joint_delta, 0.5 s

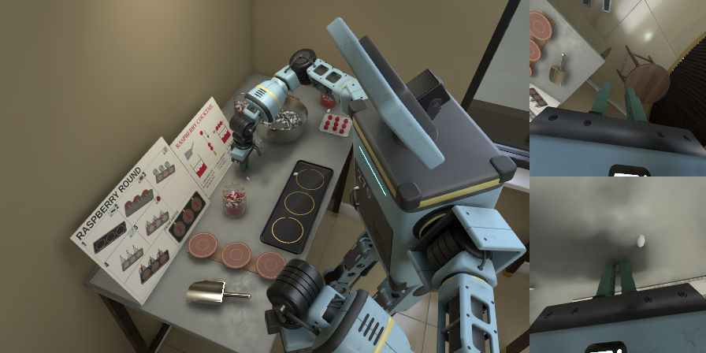R joints 86 76 -99 106 -101 68 -112, 377 -440 872, -1 0 -100, 58 81 0, 11. L joints 123 62 -89 107 105 -104 48, 415 332 1183, 0 0 -100, -1 100 0, 27. Torso joints 498. Base. Camera 529 609 1970, -15 -66 -74, -98 20 1

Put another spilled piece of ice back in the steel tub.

R509508508509506515498497 B500500500
